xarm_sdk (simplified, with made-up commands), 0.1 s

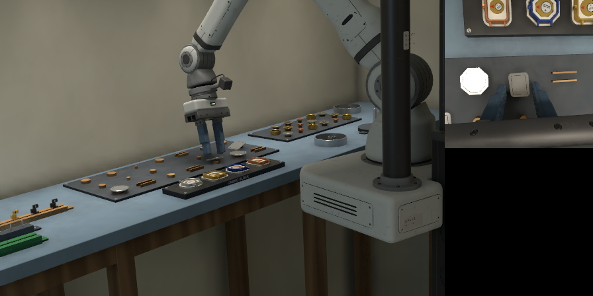R 458 220 32, -30 5 -95, -23 97 12, 37. Camera -1034 1130 454, 82 -52 -23, -54 -84 -6
arm.set_servo_cartesian([457.5, 220.2, 31.9, 172.9, -16.2, -164.8])
arm.set_gripper_position(286)

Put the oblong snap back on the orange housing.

arm.set_servo_cartesian([457.0, 220.6, 29.7, 172.7, -16.1, -164.7])
